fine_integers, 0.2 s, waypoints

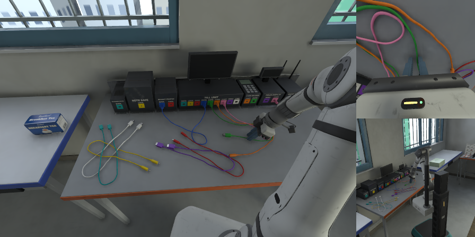R 535 -24 15, 0 34 -94, -100 -2 -1, 14. Base. Head 17 46. Camera 0 174 603, 66 21 -72, 30 -95 0
53451,-2356,1476,-20563,20066,3550,1394,0,0,0,3040,7999

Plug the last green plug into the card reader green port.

53429,-2344,1462,-20575,20066,3556,1821,-25,0,4,3037,7998
